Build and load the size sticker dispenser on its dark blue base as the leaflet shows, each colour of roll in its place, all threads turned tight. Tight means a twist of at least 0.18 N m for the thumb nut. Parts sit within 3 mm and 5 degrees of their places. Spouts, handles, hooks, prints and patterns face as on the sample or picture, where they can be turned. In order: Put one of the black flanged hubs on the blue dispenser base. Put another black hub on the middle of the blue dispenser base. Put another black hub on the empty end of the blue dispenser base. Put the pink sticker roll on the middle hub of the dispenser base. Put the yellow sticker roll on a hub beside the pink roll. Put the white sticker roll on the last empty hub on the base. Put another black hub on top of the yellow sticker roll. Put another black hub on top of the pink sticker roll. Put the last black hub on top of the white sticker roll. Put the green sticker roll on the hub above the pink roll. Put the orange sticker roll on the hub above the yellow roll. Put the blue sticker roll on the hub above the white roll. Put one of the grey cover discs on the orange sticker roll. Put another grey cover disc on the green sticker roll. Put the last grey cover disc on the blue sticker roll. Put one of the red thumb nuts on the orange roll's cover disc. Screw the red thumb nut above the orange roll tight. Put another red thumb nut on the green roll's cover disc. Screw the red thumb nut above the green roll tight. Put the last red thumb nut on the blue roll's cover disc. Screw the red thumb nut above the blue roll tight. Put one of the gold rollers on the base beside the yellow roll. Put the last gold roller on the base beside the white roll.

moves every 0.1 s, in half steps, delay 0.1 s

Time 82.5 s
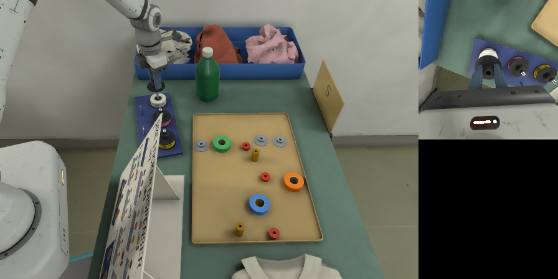C548 R456657451500600501556501417022e426536389

R502514501
R502518501497500498500
R500516500493500496500
R497514501493500496500
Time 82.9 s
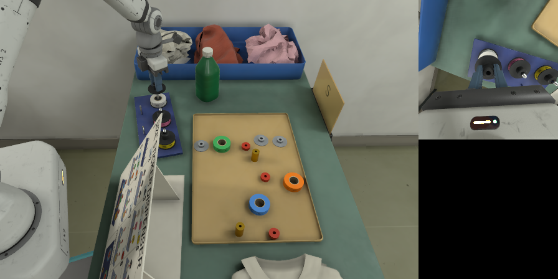C548 R456659451501600499556499417022e427537390

R498512503493500496500
R499512502
R499512502
R500512500507498504500
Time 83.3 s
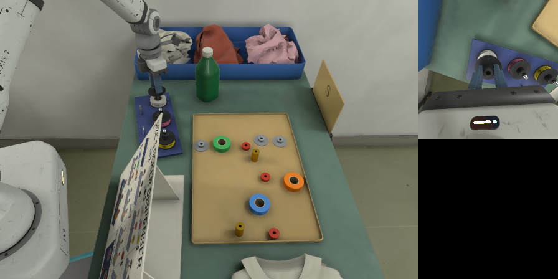C548 R456662451503600495556494417022e426540392

R501510498512500507500
R501506498
R501502498503500502500
hold
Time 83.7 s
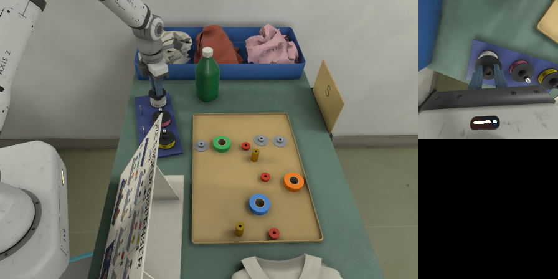C548 R456664451500600501556501417022e428540392

hold
hold
R500506500
R500514500
R500520500
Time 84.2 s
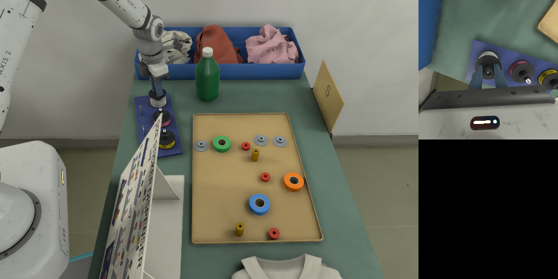C548 R456665451500600501556501417022e428540392

R500522500
R500520500
R500514500500500500517
hold
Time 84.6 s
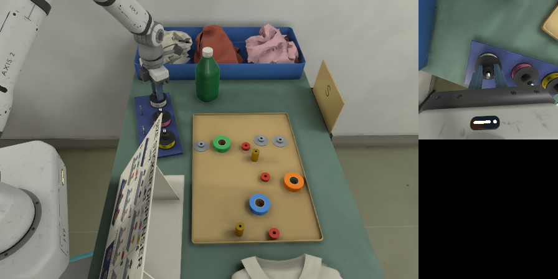C548 R456669451500600501556501417022e429543393

hold
hold
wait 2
R498488499
R498474499
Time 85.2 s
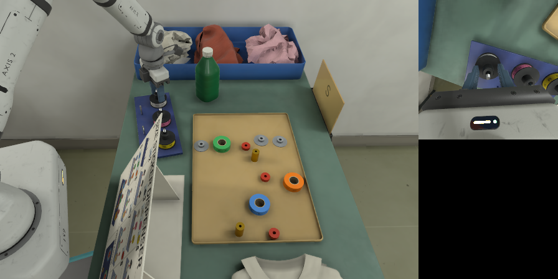C548 R456669451500600501556501417039e429543394

R501450498
R505436496
R522438483
R540454463
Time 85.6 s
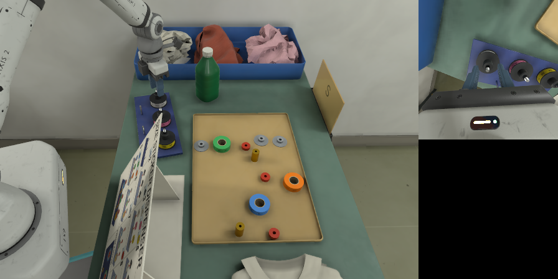C548 R457661451500600501556501417039e427538390

R563478444
R576498433500500500516
R583512428
R584516426500498500530
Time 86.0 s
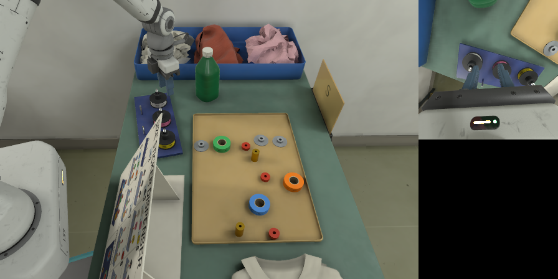C548 R468655441500600501556501417041e432533383

R583518425
R583518425498498499514
R583518425
R583520428
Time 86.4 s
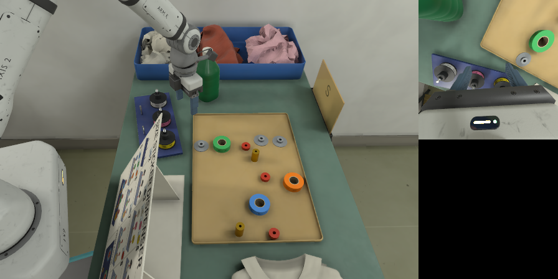C548 R485658426500600501557501418073e442534376

R582522427
R581526429
R572532435
R559536446
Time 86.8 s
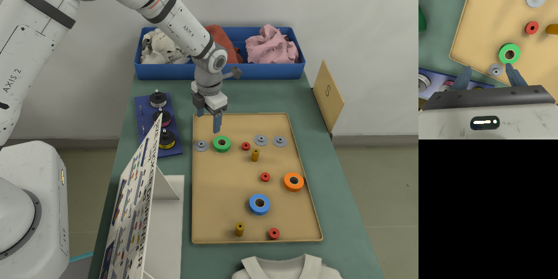C548 R501663411500600501557500418073e452537370

R538534467
R518526485
R505516496
hold
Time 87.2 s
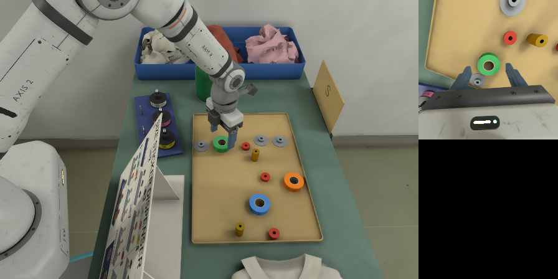C548 R510670404500600500557500418073e459542367

hold
hold
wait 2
R498510499
R498522499500500500489
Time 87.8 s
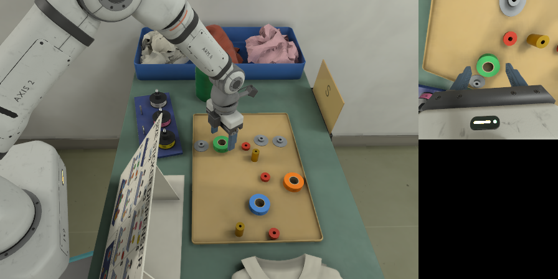C548 R510671404500600500557500418073e460543368

R498528499
R500526500
R500516500
hold
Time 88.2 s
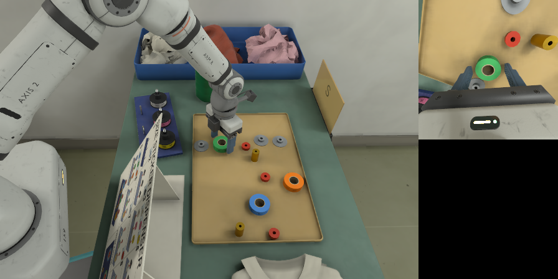C548 R510675403500600500557500418064e461546369

hold
R500498500500500500486
hold
R500500500
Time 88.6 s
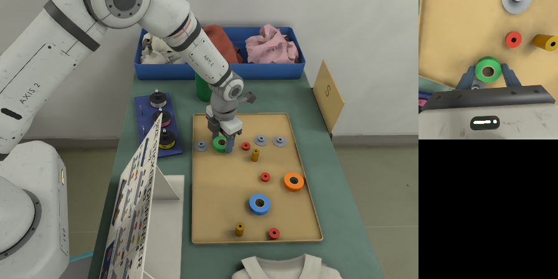C548 R510676403500600500557500418053e462546369

hold
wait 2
R498490499
R495476501
R483458509
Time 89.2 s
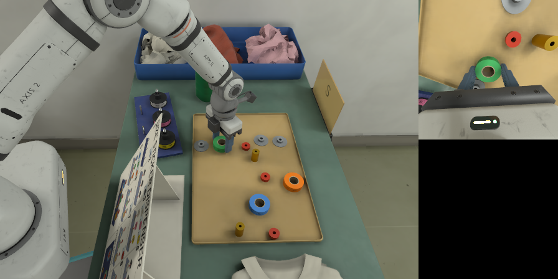C548 R510675403500600500557500418051e461546369

R467446518500498500500
R443442530
R424446539500498500500
R412456544500498500500
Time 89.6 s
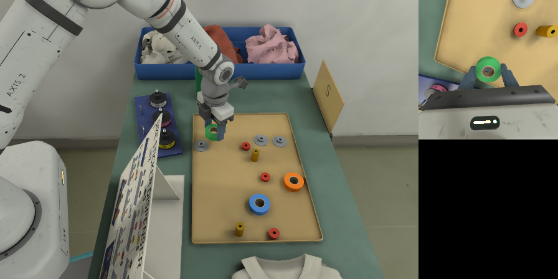C548 R502665408501600500558500419051e455538368

R409462545
R408468546502498501500
R408470546502496501500
R407472548
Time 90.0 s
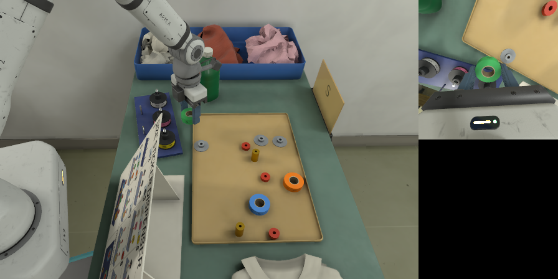C548 R483657417501600501559500419051e442530371

R408476546
R418488542499498502500
R432500534
R456512523
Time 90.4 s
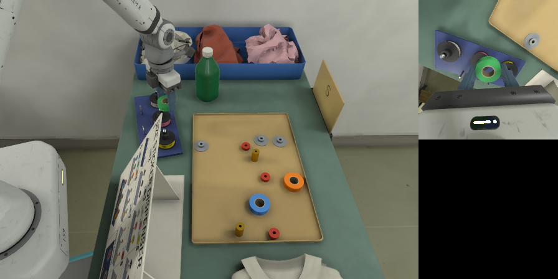C548 R466654426501600500561500421051e432526374

R478516510
R494512503
hold
hold
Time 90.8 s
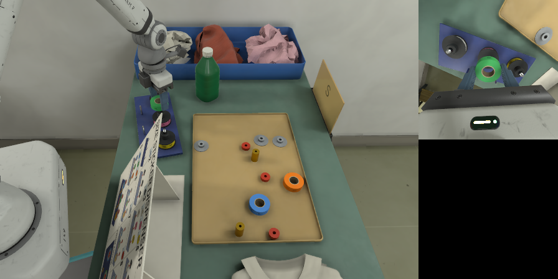C548 R462656428500600500561500421051e429527377

hold
R503508499501500498500
R501518498
R500530500
R500536500
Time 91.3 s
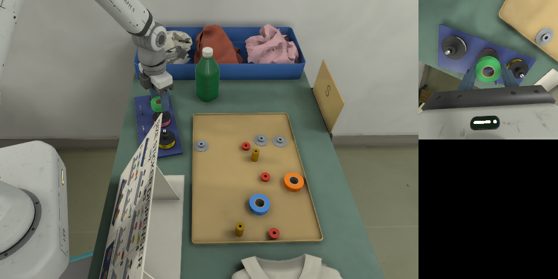C548 R462658428501600501561500421051e430528378

R500534500
R500528500
R500522500
R500522500
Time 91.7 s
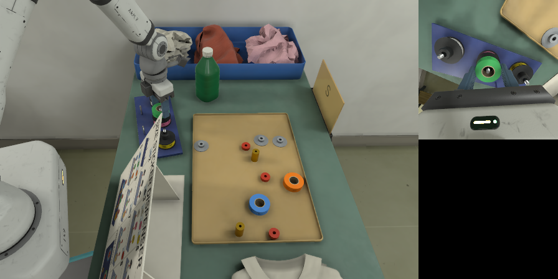C548 R462665428501600501561500421051e432532381

R500518500
R500512500
hold
hold
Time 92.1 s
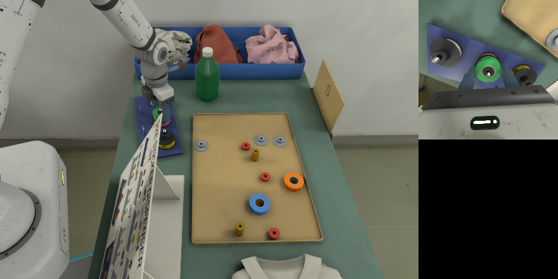C548 R462668428501600501561500421051e433534383

R500502500500500500517
hold
hold
hold
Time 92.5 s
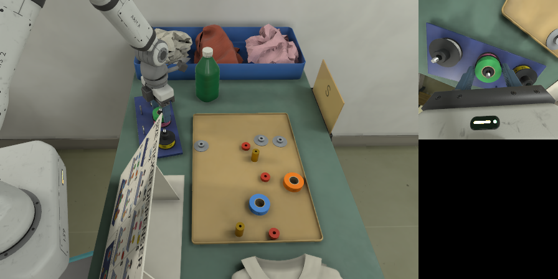C548 R462669428501600501561500421063e433534383

R500498500
R500488500
R500476500
R501454498
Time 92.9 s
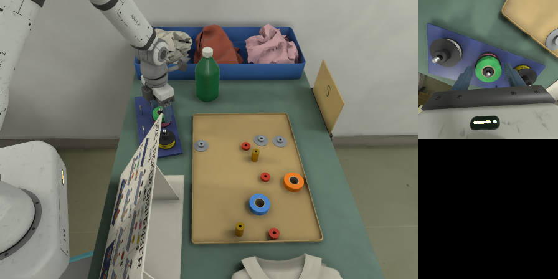C548 R462667428501600501561500421068e433534383

R505436496500502500500
R526436483500504500500
R554452467500506500500
R581476452500508500500
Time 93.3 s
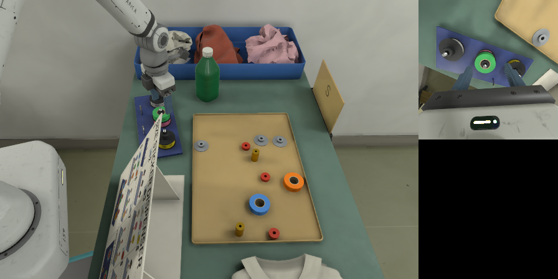C548 R465656426501600501559500420068e431527377

R593494443500510500503
R598506439500510500500
R598512439500512500505
R600514440498512499500
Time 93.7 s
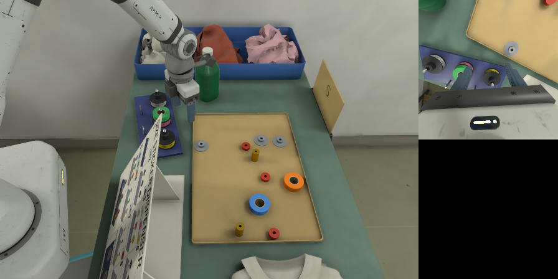C548 R481655416501600501555501416071e439527370

R600512440498512499500
R600512440500512500500
R601512438500512500500
R601512438500512500500
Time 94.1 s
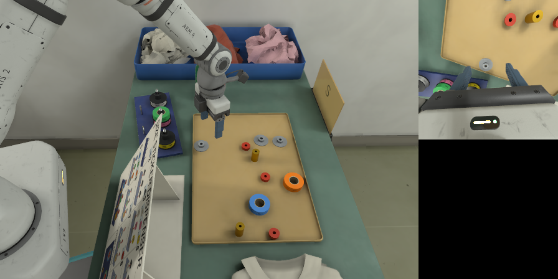C548 R504657403500600501546501411073e450532364

R600512440498512499500
R598512439498512499500
R600512440499512497500
R600512440501512498500
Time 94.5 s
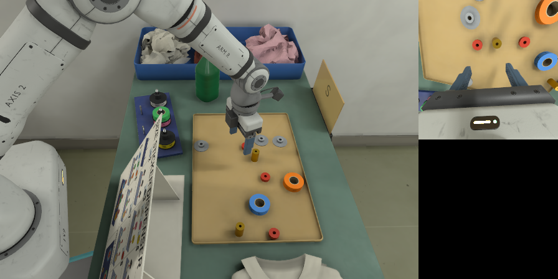C548 R524660390500600500539500408073e462539358

R598512439500510500500
R598514439500510500500
R600518440498510499500
R592524445499508497500
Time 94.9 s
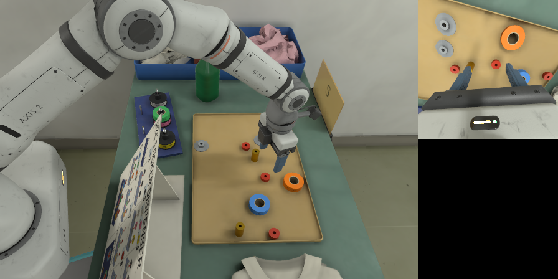C548 R544663378500600501532501405073e472548351

R579530451501508498500
R553532468
R528530484500502500500
R509520496
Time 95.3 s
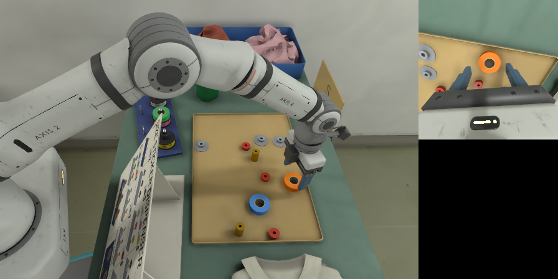C548 R558668369500600501527501404073e481561346

hold
hold
hold
hold
R500510500
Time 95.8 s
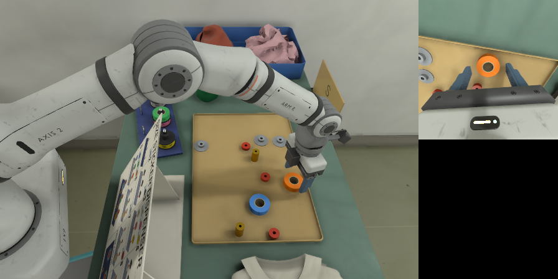C548 R559670369500600501528501404073e483564346

R497522501500500500489
R497528501
R500524500
R500516500
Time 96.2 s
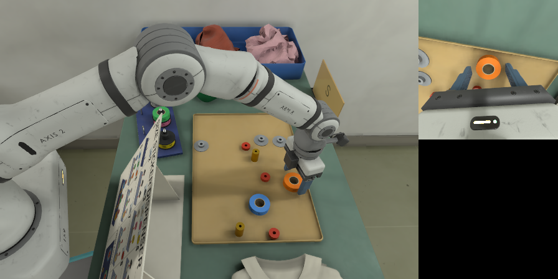C548 R559674369500600501528501404067e483566347

hold
hold
R500498500500500500486
hold
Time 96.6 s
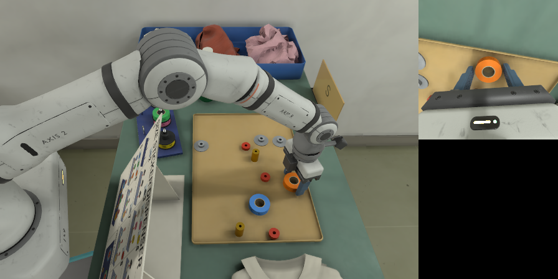C548 R559676369500600501528501404062e484567347

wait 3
R500500500500500500496
hold
hold
R500486500
R496472502
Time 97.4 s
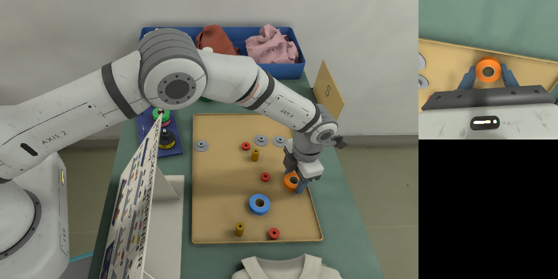C548 R559676369500600501528501404052e484567347

R478452515
R454444531
R431446550
R415460559500498500500
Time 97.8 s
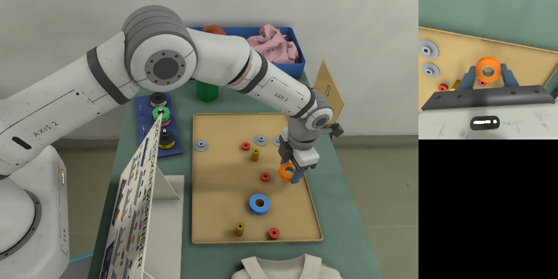C548 R555668372501600501528501404052e480559348

R405474565
R400478565500498500500
R398480561
R396480555500498500500
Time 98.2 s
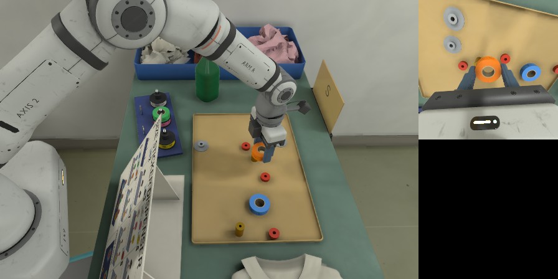C548 R534661386501600501529500404052e470546354

R395480550
R392480546499498502500
R391480541501498503500
R388482537
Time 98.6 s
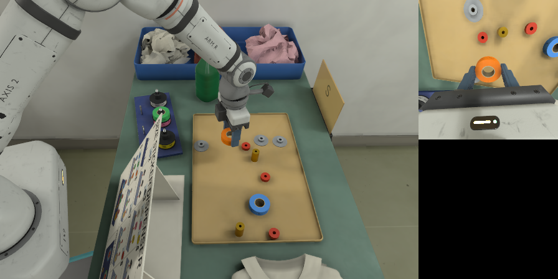C548 R515658395501600500530500405052e458535360

R385482531500498500500
R385480526
R384480521499498502500
R386484517501498503500
